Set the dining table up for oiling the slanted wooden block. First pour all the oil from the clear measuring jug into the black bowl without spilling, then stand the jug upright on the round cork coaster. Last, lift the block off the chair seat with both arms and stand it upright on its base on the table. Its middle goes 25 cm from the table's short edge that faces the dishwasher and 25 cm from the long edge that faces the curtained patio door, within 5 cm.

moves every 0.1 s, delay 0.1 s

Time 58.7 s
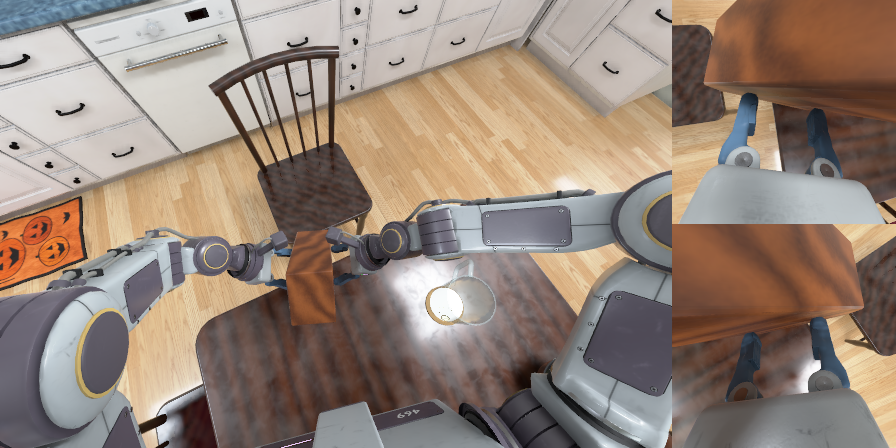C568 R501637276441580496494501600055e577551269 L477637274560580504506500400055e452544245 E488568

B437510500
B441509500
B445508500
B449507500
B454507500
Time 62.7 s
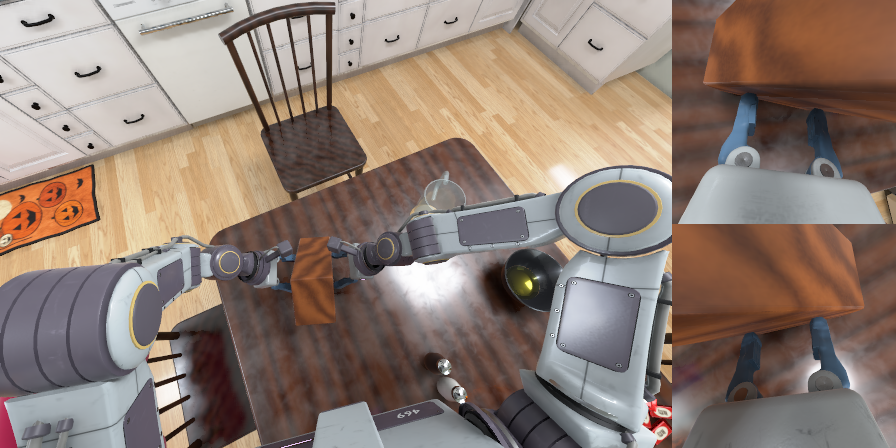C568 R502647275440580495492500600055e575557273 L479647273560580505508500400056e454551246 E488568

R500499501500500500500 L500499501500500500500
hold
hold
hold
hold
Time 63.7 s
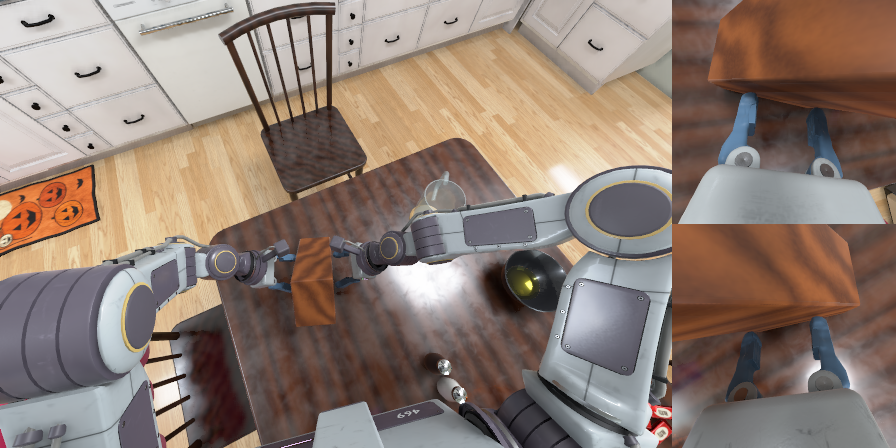C568 R504645276440580495492500600055e576556272 L477645273560580506508501400055e453550245 E488568

R513455501500500500509 L486455499500500500509
R518446501 L482446499
R522444502499500500505 L477444498499500500505
R526448502 L474447497
R527455502499499500504e534489465 L473455497499501500504
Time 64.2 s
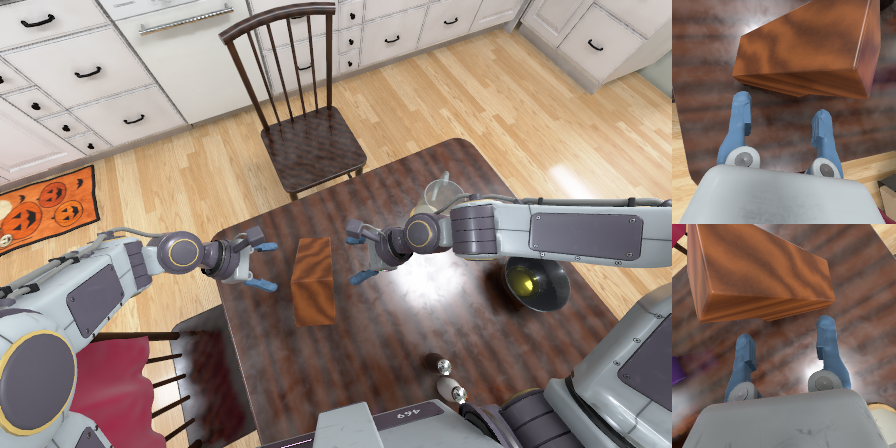C568 R512624277440580496492500600069e588544260 L469624273560580506509501400069e451537235 E488568

R523466501e528495472 L477466498
R518477501e519498480 L482477499
R510488501500500499500e510499489 L489488500
Re504499496 L494495500500500500500
R501498500
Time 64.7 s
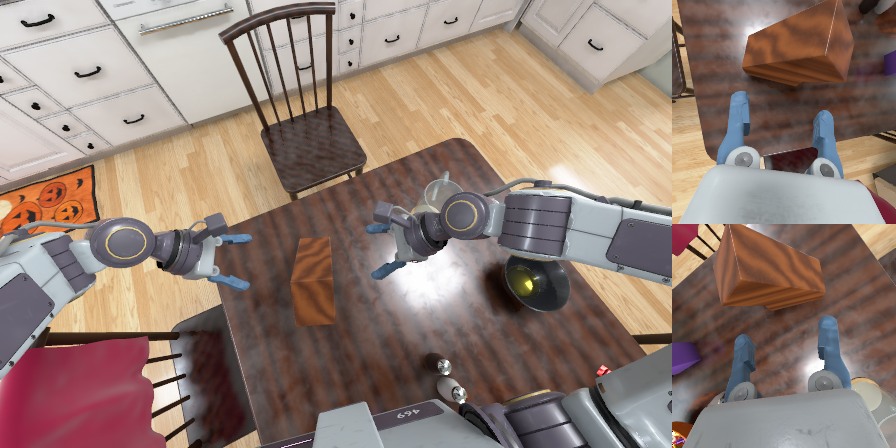C568 R520612277440580495492500600072e599541248 L461612272560580505508500400072e446531227 E488568

hold
hold
hold
hold
hold
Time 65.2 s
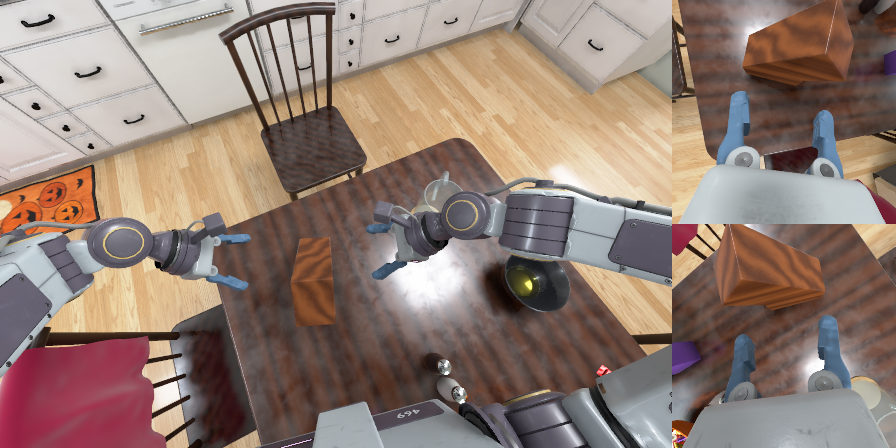C568 R520612277441580495492500600072e599541248 L461612272560580505508500400072e445531227 E488568

hold
hold
hold
hold
hold
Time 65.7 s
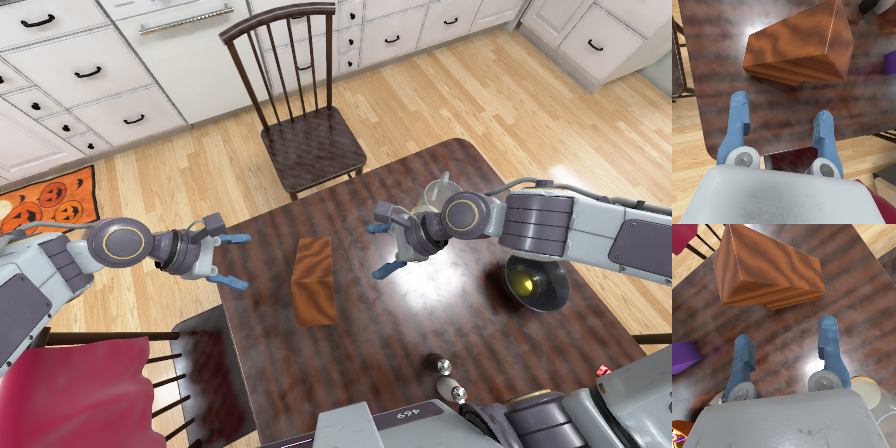C568 R520612277441580495492500600072e599541248 L461612272560580505508500400072e445531226 E488568

hold
hold
hold
hold
hold
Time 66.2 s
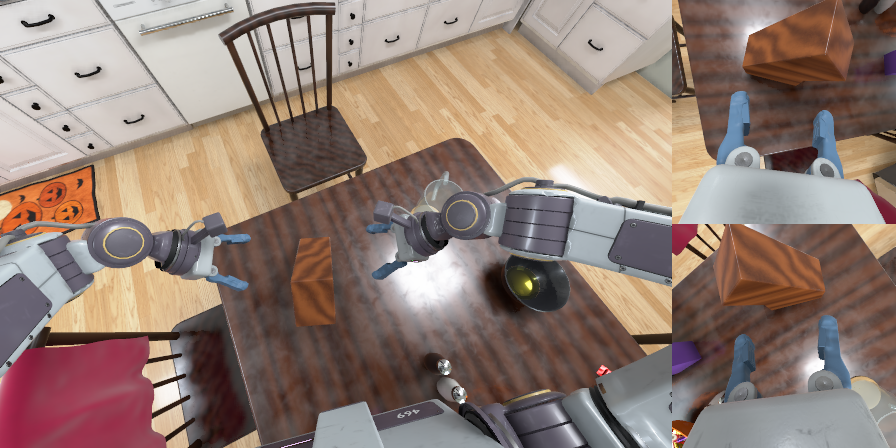C568 R520612277441580495492500600072e599541248 L461612272560580505508500400072e445531226 E488568

done
